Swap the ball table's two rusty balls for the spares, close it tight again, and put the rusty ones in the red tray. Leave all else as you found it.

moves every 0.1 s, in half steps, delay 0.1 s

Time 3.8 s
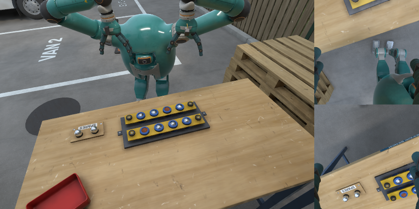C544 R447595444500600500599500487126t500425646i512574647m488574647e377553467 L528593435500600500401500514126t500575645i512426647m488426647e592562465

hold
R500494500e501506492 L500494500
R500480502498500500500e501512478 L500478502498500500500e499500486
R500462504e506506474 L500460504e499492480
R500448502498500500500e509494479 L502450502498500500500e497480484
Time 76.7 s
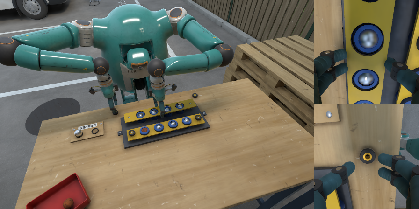C544 R440647402501600500476500597033t500474646i512525646m488525646e371562387 L497647394503600501524501403052t500534646i512465646m488466645e567593419

hold
L500500500
L500502502
hold
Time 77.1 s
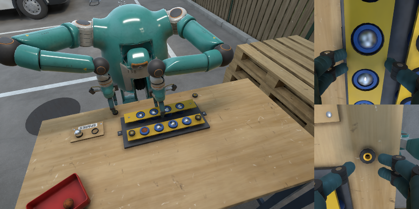C544 R440647402501600500476500597033t500474646i512525646m488525646e371562387 L497647394503600501524501403052t500534646i512465646m488466645e567593419

L500502502
L498502500
L500506500t500472491m500521496
L500510500t500479494i500516497m500516497
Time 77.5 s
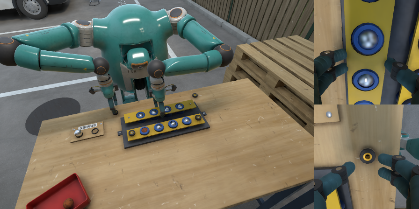C544 R440647402501600500476500597033t500474646i512525646m488525646e371562387 L497648394503600501523501403052t500534646i512465646m488466645e567593419

L500510500t500493499i500506500m500506500
L500506500t500501500i500499500m500499500
Lt500502500i500498500m500498500
Lt500503500i500497500m500497500
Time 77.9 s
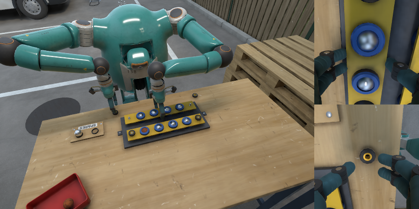C544 R440647402501600500476500597033t500474646i512525646m488525646e371562387 L497650394503600501524501403056t500537646i512463647m488464646e566594419

Lt500504500i500496500m500496500
hold
L500498500t500503500i500498500m500499500
L500482500
L502462500t500495500i500504500m500504501
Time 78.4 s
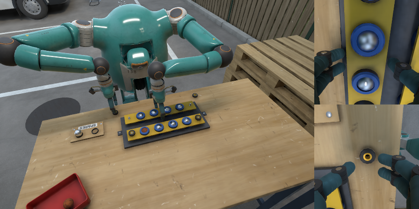C544 R440647402501600500476500597033t500474646i512525646m488525646e371562387 L497650394503600501524501403063t500540646i512460647m488460646e567594419

L509452506t500488500i500512500m500512501
L519454514t500488500i500512500
L543470529t500493500i500508500m500507500
L568488547t500489497i500508498m500508498
